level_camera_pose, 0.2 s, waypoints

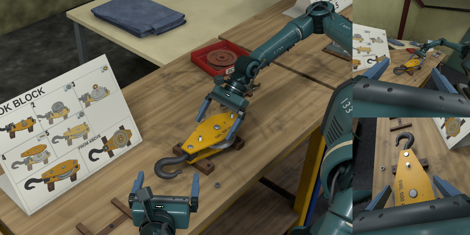R 114 914 1077, -48 74 -47, -72 -2 69, 110. L -19 735 693, 13 7 99, 99 -7 -12, 110. Base. Camera 996, 0 63 78, 100 0 0
R528728519452574453428498569110 L495684423513507599599493488110 B500500500

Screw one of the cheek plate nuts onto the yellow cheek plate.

R528726519452574453428498569110
